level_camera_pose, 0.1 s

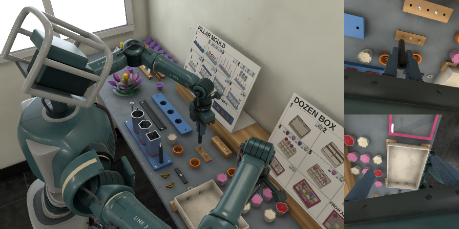R 194 761 490, 0 100 0, -66 0 -75, 110. L 102 876 894, 0 100 0, 48 0 -88, 14. Base. Camera 992, -1 66 75, 100 1 0
R548690373500600500434500425110 L526719473500600500548500412014 B500500500

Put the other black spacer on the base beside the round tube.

L521706476500600500548500412000
